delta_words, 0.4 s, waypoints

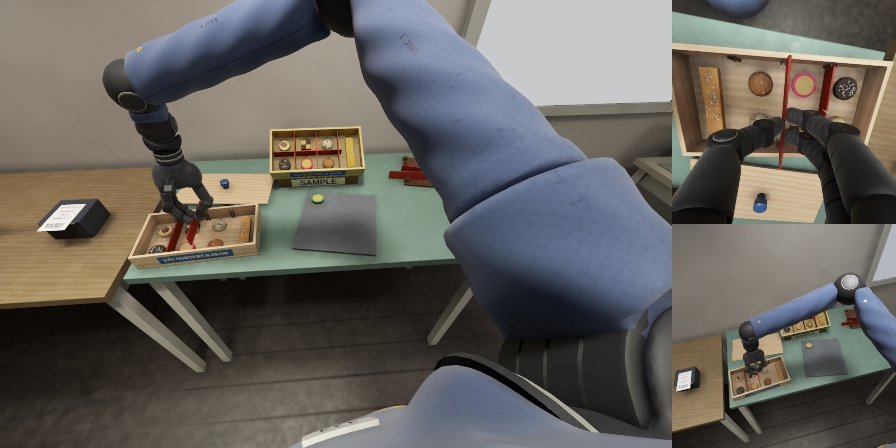R -408 532 547, -6 100 -5, -99 -7 -15, 0, tips 0 -11 176, 15 10 178, -15 9 178. Base. Camera 631, 0 72 69, 100 0 0

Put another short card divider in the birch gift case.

R right 2 down 7 near 1 ccw 1 open 1t500514493i500490495m500489496 B500500500
